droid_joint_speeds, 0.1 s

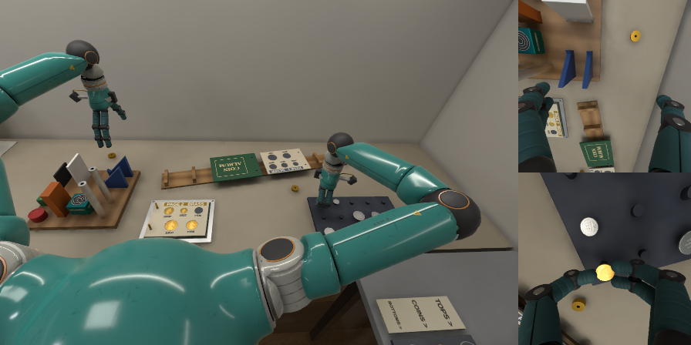R joints 91 111 -66 113 -75 81 40, 422 -440 34, -2 0 -100, -97 26 2, 17, tips 0 -18 129, 12 16 130, -12 16 130. L joints 139 65 -93 68 -68 99 32, 608 261 189, 0 0 -100, 100 0 0, 126, tips 0 83 140, 12 -82 142, -12 -82 142. Torso joints 353. Base. Camera -91 -154 651, 72 -9 -68, -6 -100 6

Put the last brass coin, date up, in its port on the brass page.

[-0.06, -0.03, -0.04, -0.01, -0.05, -0.09, 0.00, 0.98, 0.000, 0.000, 0.000, 0.000, 0.000, 0.000, 0.000, 0.000, 0.000, -0.01, -0.02, 0.00, -0.03, 0.00, 0.00, -0.01, 0.00, 0.000, 0.000, 0.000, 0.000, 0.000, 0.000, 0.000, 0.000, 0.000, 0.000, 0.000, 0.000, 0.00]
